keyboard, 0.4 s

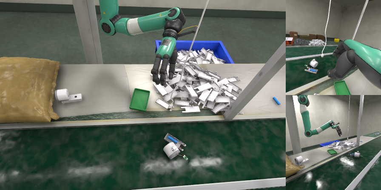R 141 542 516, 10 85 -51, -58 -36 -72, 66, tips 22 19 153, 30 103 155, 6 107 154. Camera 1532, 6 79 61, 100 -7 0

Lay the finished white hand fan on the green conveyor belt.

> a80 r11 s43 k1 q6 j5 z18 index 0 0 1 middle 1 0 0
